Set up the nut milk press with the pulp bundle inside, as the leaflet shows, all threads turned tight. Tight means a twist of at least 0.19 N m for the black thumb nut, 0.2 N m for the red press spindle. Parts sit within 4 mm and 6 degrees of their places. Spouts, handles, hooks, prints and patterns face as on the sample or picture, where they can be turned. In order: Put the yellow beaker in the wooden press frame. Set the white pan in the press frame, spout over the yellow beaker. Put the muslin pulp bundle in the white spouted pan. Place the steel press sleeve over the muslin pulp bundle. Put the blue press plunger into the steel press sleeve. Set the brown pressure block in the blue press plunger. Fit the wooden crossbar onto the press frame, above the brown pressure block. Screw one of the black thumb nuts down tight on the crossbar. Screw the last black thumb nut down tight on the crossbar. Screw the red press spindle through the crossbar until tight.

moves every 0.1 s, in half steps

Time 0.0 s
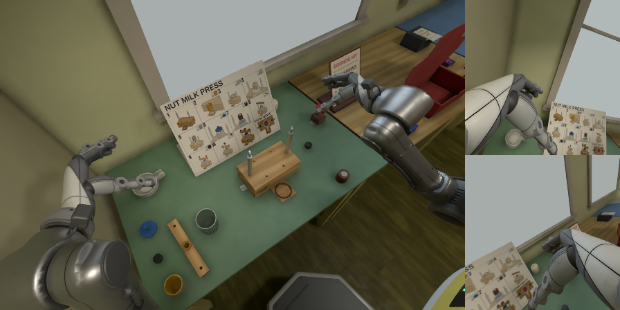C555 R556619387431563536540492591104t509490633i525612635m507613635r489613631e634650309 L437591315544556570573523436104t509510633i525388635m506387635r489387631e470639223

R500498498 L500498498
hold
Lr499511501
Lr499545493
Li501500500r500563468
Lr501553444
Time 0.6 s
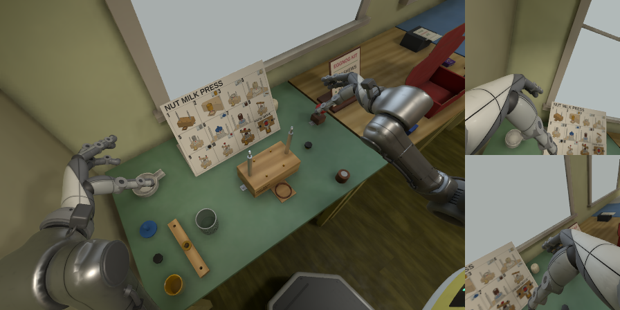C555 R556619387431563536540492591104t509490633i525612635m507613635r489613631e634650309 L436591315544556570573522436104t509510633i525388635m507387635r487433622e469639223

Lr502524450
hold
hold
Lr500500498
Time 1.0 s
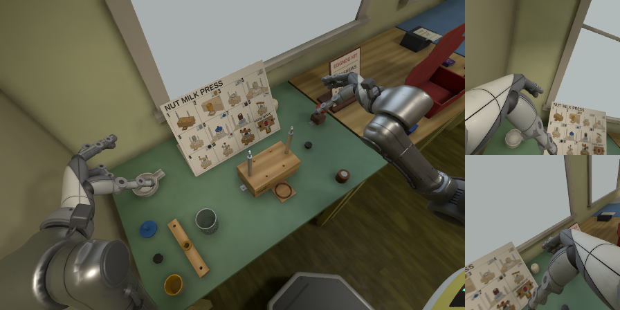C555 R556619387431563536540492591104t509490633i525612635m507613635r489613631e634650309 L436591315544556570573522436104t509510633i526388635m507387635r489457572e469639223

hold
Rr500489501
Rr499455493
Ri501500500r499437468
Rr500447443
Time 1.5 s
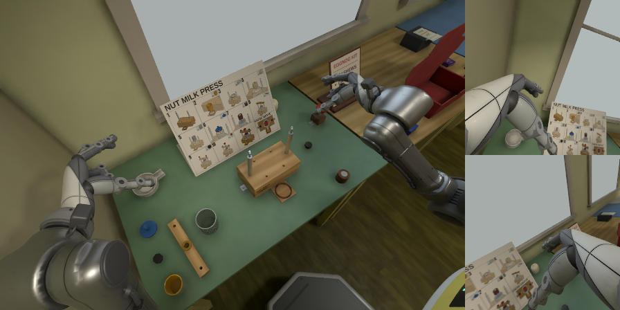C555 R556619387431563536540492591104t509490633i525612635m507613635r488555611e634650309 L436591315544556570573522436104t509510633i526388635m507387635r489457572e469639223

Rr500476450
Rr501496473
hold
Rr501500498
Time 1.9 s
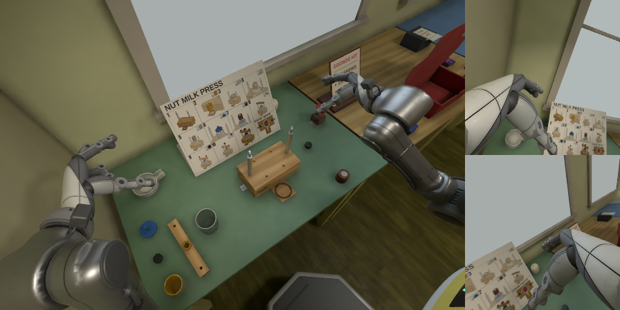C555 R556619387431563536540492591104t509490633i526612635m507613635r489543572e634650309 L436591315544556570573522436104t509510633i526388635m507387635r489457572e469639223

B500497494
B501491480
B502482462
B502476447
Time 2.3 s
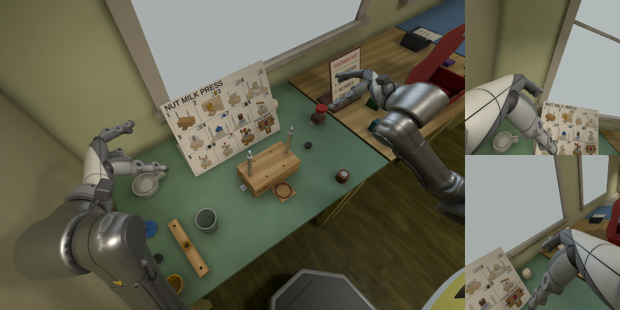C555 R570618391434563541547492588104t509490633i526612635m507613635r489543572e641650309 L446591328549556567568522431104t509510633i526388635m506387635r489457572e472639232

B502473442
L510496502 B501475445
B501480457
B501488474
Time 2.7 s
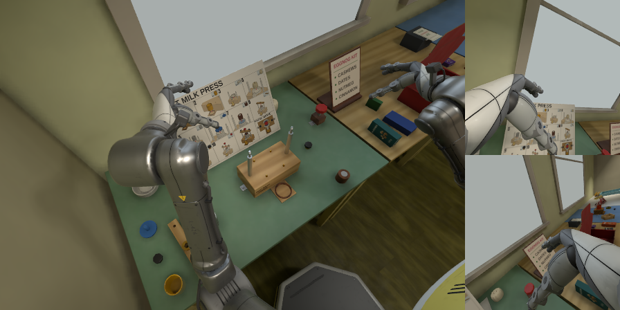C555 R604619398440562550559493580104t509490633i526612635m507613635r489543572e661650305 L472591354558557558557523421104t509510633i526388635m507387635r489457572e482639256

hold
hold
hold
hold
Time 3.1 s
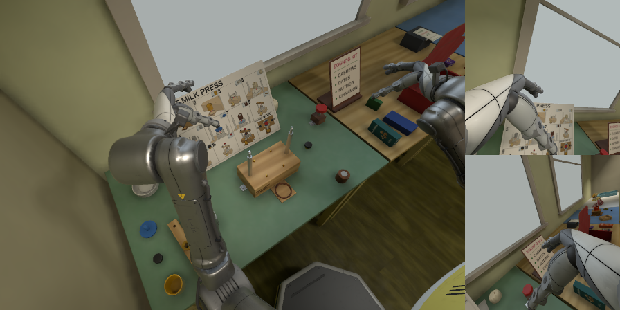C555 R603618397441563550560492580104t509490633i526612635m507613635r489543572e663650305 L471591354559556558557522421104t509510633i526388635m507387635r489457572e483639258

hold
hold
hold
hold
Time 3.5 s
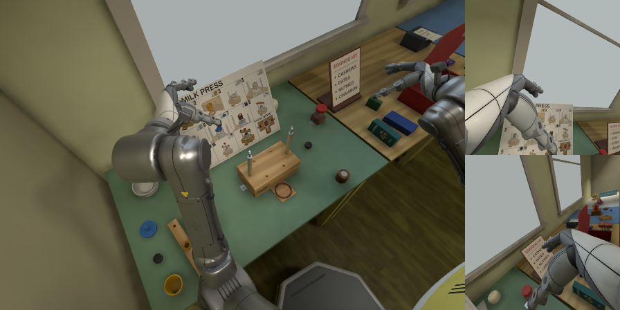C555 R604619398440563550560492580104t509490633i526612635m507613635r489543572e663650305 L472591355558557558557523421104t509510633i526388635m507387635r489457572e483639258

hold
R486508507501496496500t501505501i500496501m500497500 L495512483497500505500t501495501i500504501m500503500
R469518520500492492500t501509501i500493501m500493500 L491526465494500511500t501491501i500508501m500507500
R452528533501490486500t502511500i500490500m500490500 L483542445492500519500t502489500i500510500m500510500
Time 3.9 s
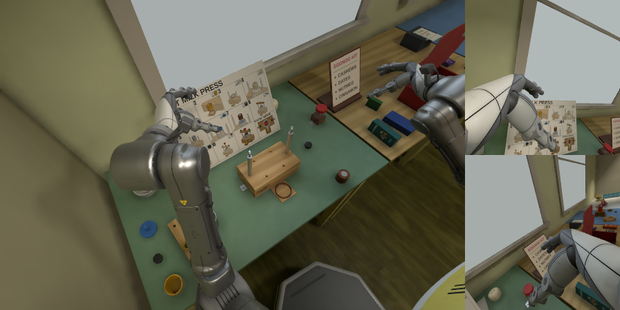C555 R600622401441565548556490582094t510497634i526606636m506608635r489543572e662650306 L470595350555561557556523420093t510503634i526394636m506392635r489457572e482640255

R438536540502486482500t501503500i500491500m500490500e483490543 L478554432489500524500t502491500i500510500m500511500
R427542546502482482500t500503500i500498499m500495500e481486549 L474562421486500526500t500497500i500501500m500503500r500500499
R424544551502480480500t500501500m501500500e474484556 L473564417484500527500t501481500i499509500m500511499r500499497
R421544555502480480500t500512500i500497500m500497500r500500499e469482559 L473566417484502529500t500499500i500502500m500502500r501500500
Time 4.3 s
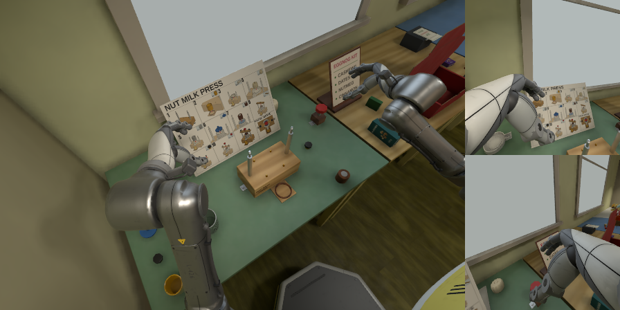C555 R585631411446573542543482588084t511502634i526602635m507601635r489543572e658647316 L464609333541576550551526418069t512489634i525404636m506404635r489456570e481643237

R421544555500480480500t500500499i500498500m500498500r500501500 L475566417484502529500t500490500i500504500m500506500r501500500
R421544555500478482500t500501500i500498500 L475564417484502527500t499508499i500498499m500497500r500500501
R421544553500478482500t499496500 L475564417484500527500
R423544553499478484500t500499500e459470561 L475564417484500527500
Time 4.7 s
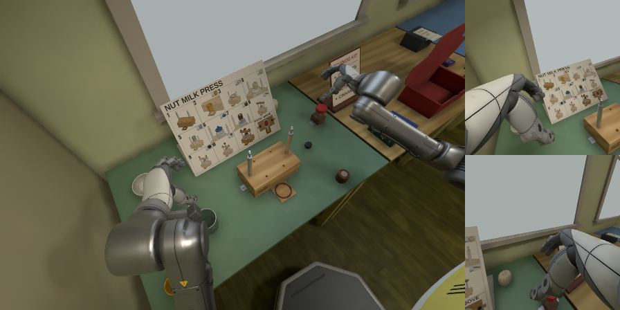C555 R567642422451580533526477594080t511503634i526599635m507599635r489544572e650643328 L458623316524588541546526415075t511494634i525403635m506402635r489456571e482645217

R421544555499478484500r500499500e456466562 L475566417482502527500i500499500
R423544555499476484500 L475566417482502527500
R421544555499476484500 L474568419484500529500e537498420
R421544555499476485500 L474568419484500529500e543498423
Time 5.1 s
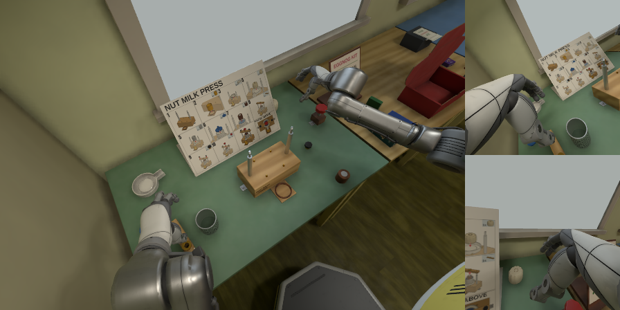C555 R551652434456587525507476597080t511503634i526599635m507599635r489543572e640636341 L451638298506595529540525412077t511496633i525402635m506402635r489456571e489644197

R423546553499476487500 L476568419482502527500e542494425
R425550554497476487500 L477570417482502527500
R428550550497476487500 L476570419482502527500
R438548542498480489500 L478572422482500527500
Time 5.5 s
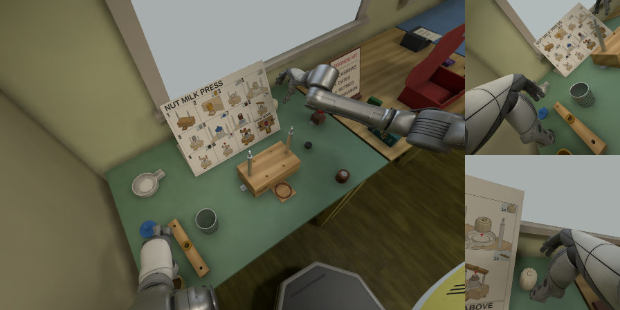C555 R535663445462591515488479597080t511503634i526599635m507599635r489543571e625626351 L444653281487598517534520408077t511496633i525402635m506402635r489456571e499642181

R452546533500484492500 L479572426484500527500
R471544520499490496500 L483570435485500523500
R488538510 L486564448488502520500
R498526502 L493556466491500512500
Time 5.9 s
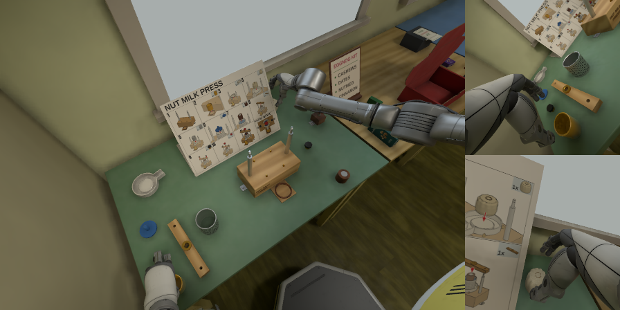C555 R529672449464593512481480596080t511503634i526599635m507599635r489543571e612620353 L440668268472596507530516406077t511496633i525402635m506402635r489456571e509640171

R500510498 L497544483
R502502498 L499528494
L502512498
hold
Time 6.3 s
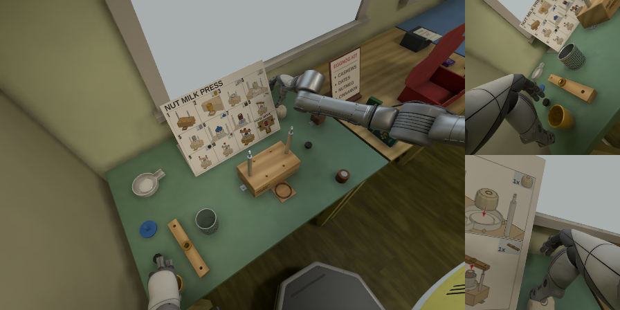C555 R529673449464592512481480596080t511503634i526599635m507599635r489543571e611620353 L439674266471595506531516406077t511496633i525402635m506402635r489456571e513641171

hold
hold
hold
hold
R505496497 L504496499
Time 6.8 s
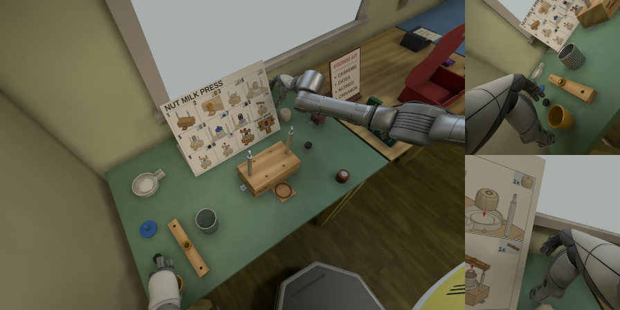C555 R529673449464592512481480596080t511503634i526599635m507599635r489543571e611620353 L439673266471595506531516406077t511496633i525402635m506402635r489456571e513641171

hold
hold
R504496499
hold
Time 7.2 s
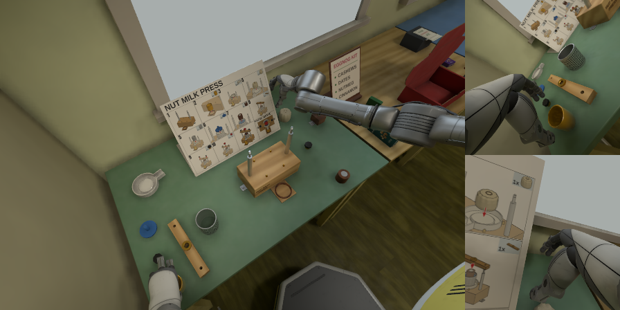C555 R530673449464592512481480596080t511503634i526599635m507599635r489543571e612620353 L440673266471595506531516406077t511496633i525402635m506402635r489456571e513641171

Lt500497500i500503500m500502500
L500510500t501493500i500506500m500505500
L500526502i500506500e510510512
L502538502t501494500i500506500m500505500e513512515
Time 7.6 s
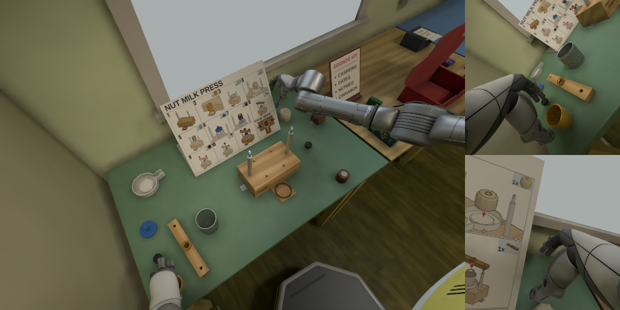C555 R530673449464592512481480596080t511503634i526599635m507599635r489543571e612620353 L439676267471595506531516406067t512490633i525407635m506406635r489456571e514642172

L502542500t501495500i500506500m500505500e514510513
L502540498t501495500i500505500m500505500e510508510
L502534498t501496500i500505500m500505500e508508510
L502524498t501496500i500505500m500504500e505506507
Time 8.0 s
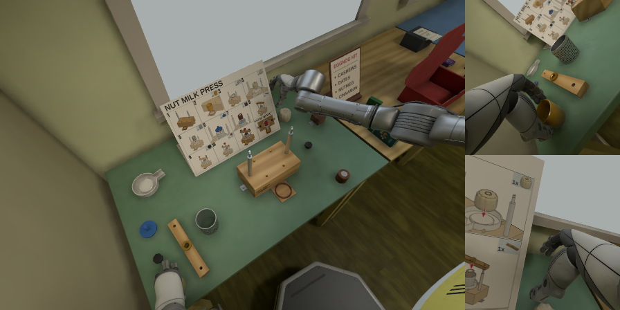C555 R530673449464592512481480596080t511503634i526599635m507599635r489543571e612620353 L439685267471595506531516406055t513485633i525414635m506412635r489456571e517643174

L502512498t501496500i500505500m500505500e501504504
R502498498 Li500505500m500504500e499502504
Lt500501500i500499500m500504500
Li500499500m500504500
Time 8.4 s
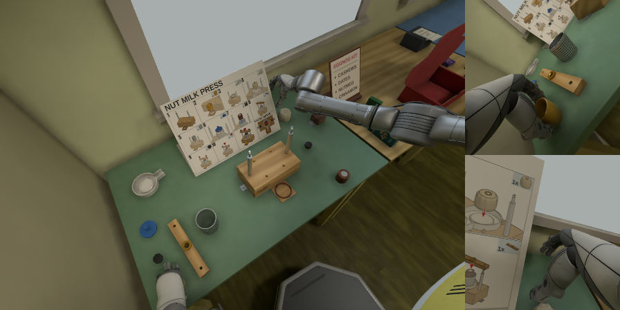C555 R530673449464592512481480596080t511503634i526599635m507599635r489543571e612620353 L439686267471595506531516406049t513483634i525418635m506417635r489456571e517643174

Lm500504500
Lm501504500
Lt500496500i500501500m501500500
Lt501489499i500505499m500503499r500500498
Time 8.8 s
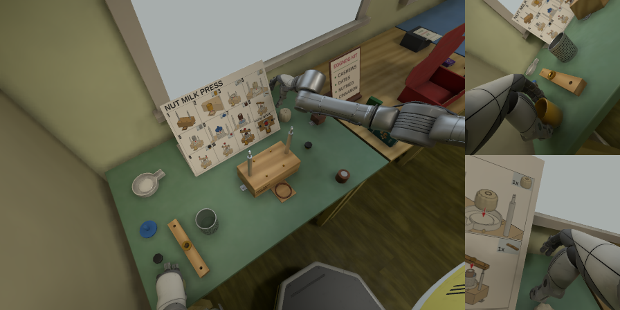C555 R530673449464592512481480596080t511503634i526599635m507599635r489543571e612620353 L439686267471595506531516406049t513483634i525417635m507419635r489456571e517643174

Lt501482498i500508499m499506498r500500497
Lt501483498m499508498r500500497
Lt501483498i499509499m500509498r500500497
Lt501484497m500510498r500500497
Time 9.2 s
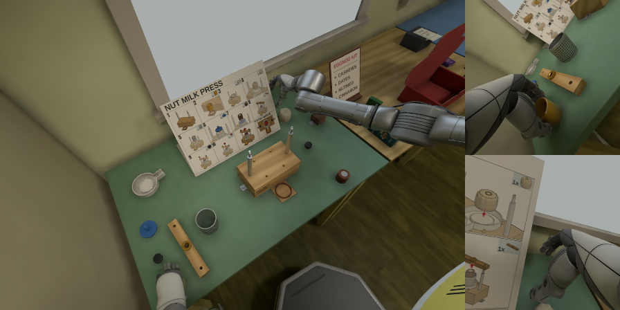C555 R530673449464592512481480596080t511503634i526599635m507599635r489543571e612620353 L439686267471595506531516406045t514480634i526419635m507420635r489456567e517643174

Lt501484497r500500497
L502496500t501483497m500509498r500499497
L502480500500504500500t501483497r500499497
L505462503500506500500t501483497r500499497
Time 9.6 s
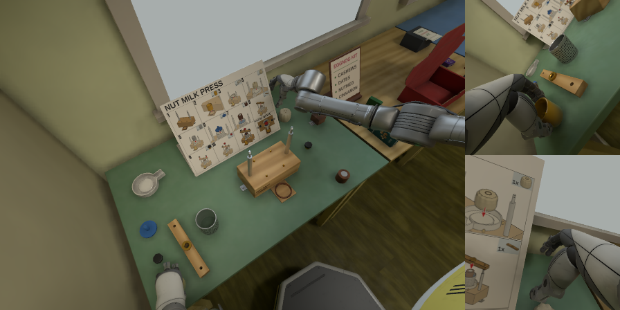C555 R530673449464592512481480596080t511503634i526599635m507599635r489543571e612620353 L439684267471595507529515406045t513481634i526419635m507420635r489455563e516643173

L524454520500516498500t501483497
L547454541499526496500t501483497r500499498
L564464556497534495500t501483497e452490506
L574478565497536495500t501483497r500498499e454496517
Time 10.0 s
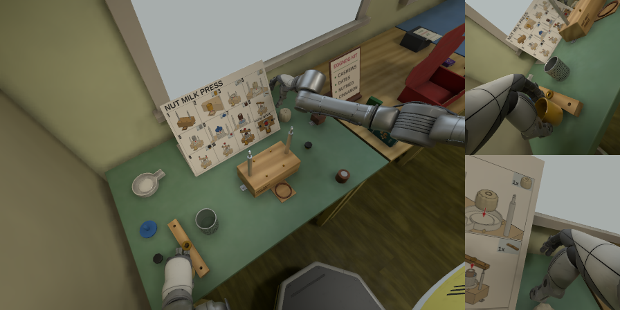C555 R530673449464592512481480596080t511503634i526599635m507599635r489543571e612620353 L449676276475596510511513402045t513481634i526419635m507420635r489454561e508640171

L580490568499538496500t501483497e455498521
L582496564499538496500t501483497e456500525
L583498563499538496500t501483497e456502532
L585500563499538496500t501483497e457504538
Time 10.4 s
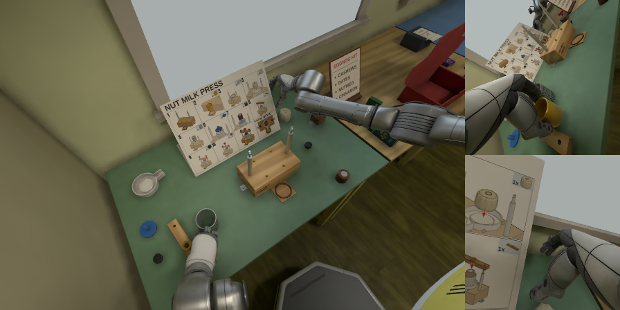C555 R530673449464592512481480596080t511503634i526599635m507599635r489543571e612620353 L466676290481597515485512402045t513481634i526419635m507420635r489453560e500640176

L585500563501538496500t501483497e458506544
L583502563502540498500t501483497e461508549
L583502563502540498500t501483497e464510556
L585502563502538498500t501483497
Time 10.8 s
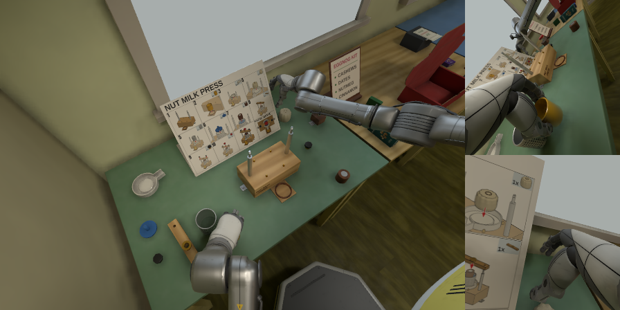C555 R530673449464592512481480596080t511503634i526599635m507599635r489543571e612620353 L484677304486597520459512410045t513481634i526419635m507420635r489453560e493642185

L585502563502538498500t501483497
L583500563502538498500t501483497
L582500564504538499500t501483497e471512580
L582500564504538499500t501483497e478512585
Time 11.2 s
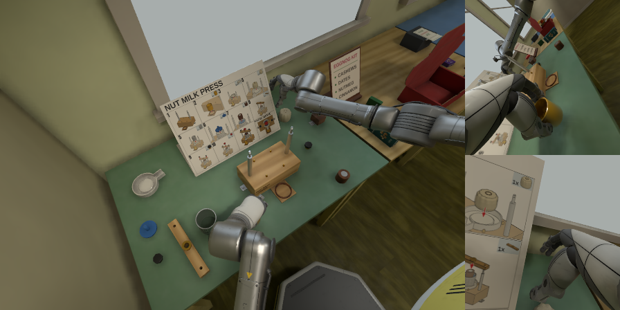C555 R530673449464592512481480596080t511503634i526599635m507599635r489543571e612620353 L501678317492597524436514424045t513481634i526419635m507420635r489453560e487644200

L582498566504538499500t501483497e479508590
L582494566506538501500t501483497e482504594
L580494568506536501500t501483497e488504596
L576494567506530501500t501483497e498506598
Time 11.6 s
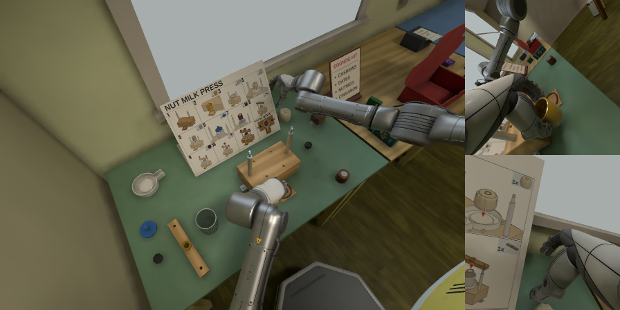C555 R530673449464592512481480596080t511503634i526599635m507599635r489543571e612620353 L518677332498596529419515444045t513481634i526419635m507420635r489453560e484646218

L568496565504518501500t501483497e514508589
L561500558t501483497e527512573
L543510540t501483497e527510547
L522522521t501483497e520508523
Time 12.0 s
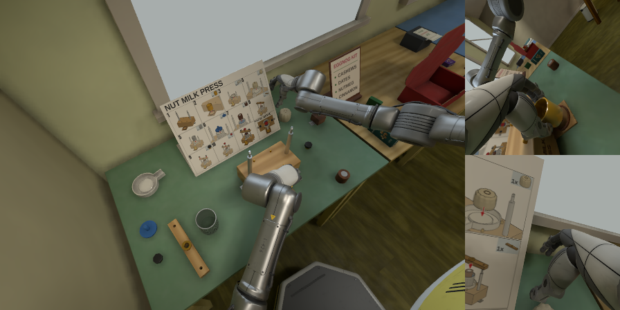C555 R530673449464592512481480596080t511503634i526599635m507599635r489543571e612621353 L528679342499596529416515449045t513481634i526419635m507420635r489453560e488648233

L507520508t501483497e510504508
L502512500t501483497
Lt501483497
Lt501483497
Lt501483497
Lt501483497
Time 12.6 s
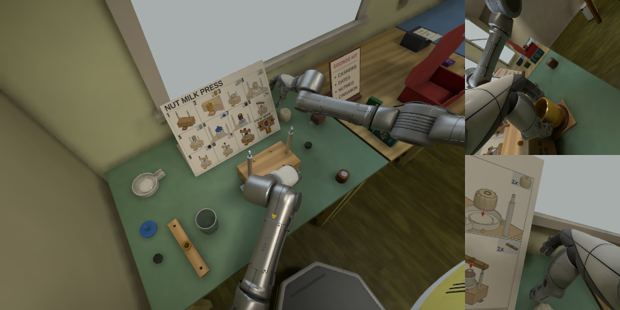C555 R530673449464592512481480596080t511503634i526599635m507599635r489543571e612621353 L529681343499595530416516448045t513481634i526419635m507420635r489453560e490648233

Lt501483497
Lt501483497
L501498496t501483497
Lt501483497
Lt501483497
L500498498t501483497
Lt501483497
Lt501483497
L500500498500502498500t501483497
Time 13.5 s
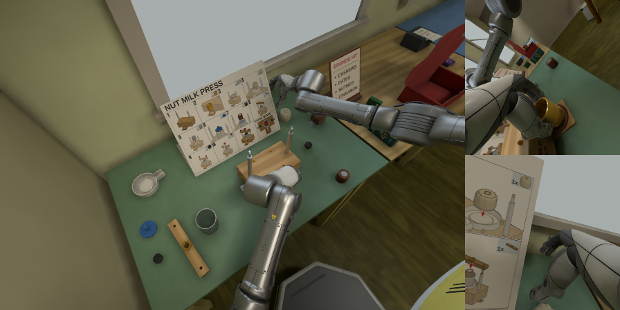C555 R530673449464592512481480596080t511503634i526599635m507599635r489543571e612621353 L529681343500595530416516449045t513481634i526419635m507420635r489453560e490648233

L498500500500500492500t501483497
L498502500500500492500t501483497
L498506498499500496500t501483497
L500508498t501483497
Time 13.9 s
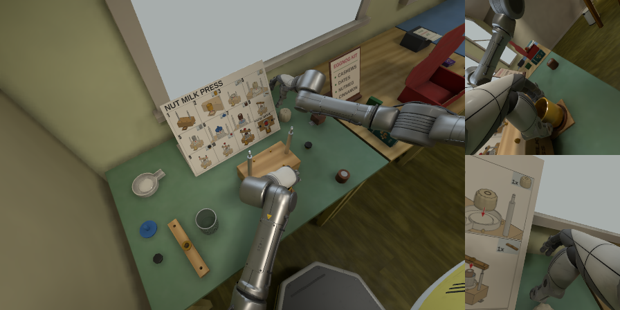C555 R530673449464592512481480596080t511503634i526599635m507599635r489543571e612621353 L528683343504596529416519449045t513481634i526419635m507420635r489453560e489648233

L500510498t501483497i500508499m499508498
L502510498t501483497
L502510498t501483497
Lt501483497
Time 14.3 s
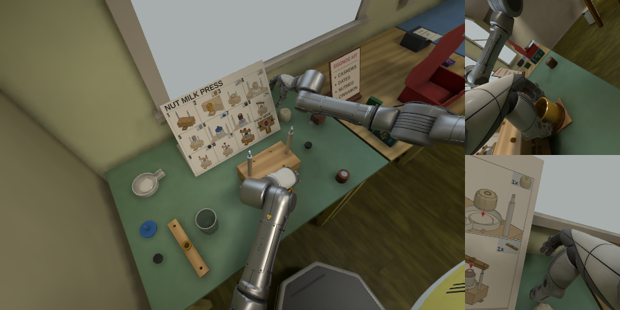C555 R530673449464592512481480596080t511503634i526599635m507599635r489543571e612621353 L529685343504596529416519449045t514480634i526419635m506420635r489453560e489648232

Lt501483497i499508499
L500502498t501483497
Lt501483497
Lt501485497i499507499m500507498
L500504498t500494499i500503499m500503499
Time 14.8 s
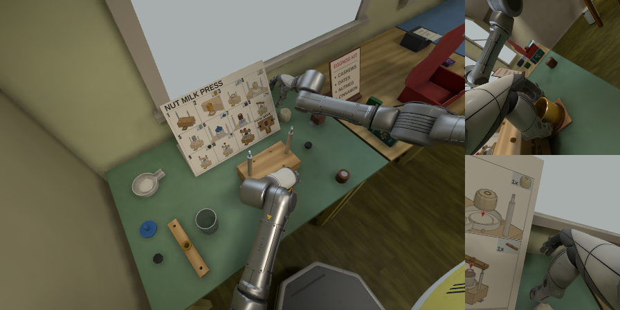C555 R530673449464592512481480596080t511503634i526599635m507599635r489543571e612620353 L529685343504596529416519449045t514480634i526419635m506420635r489453560e489648232

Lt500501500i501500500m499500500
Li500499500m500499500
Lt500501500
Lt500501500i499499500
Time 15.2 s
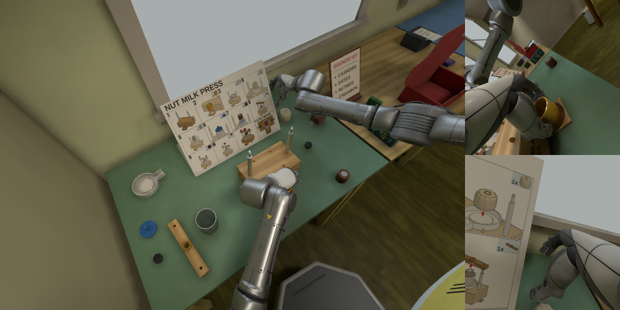C555 R530673449464592512481480596080t511503634i526599635m507599635r489543571e612621353 L529685343504596529416519449048t513482634i527417635m506418635r489453560e489648232

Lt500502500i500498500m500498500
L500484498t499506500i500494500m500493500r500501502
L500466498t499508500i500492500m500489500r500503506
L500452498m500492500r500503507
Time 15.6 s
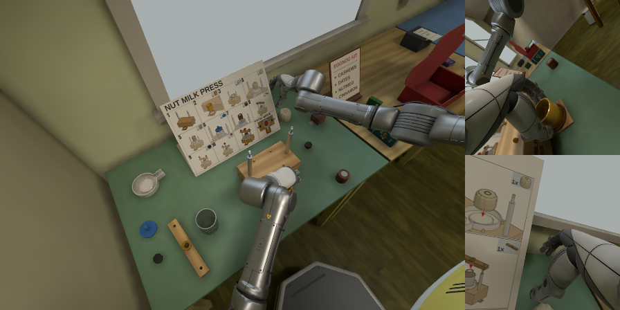C555 R530673449464592512481480596080t511503634i526599635m507599635r489543571e612621353 L528682343504596529416519449060t512487634i526411635m506411635r489454563e488648233

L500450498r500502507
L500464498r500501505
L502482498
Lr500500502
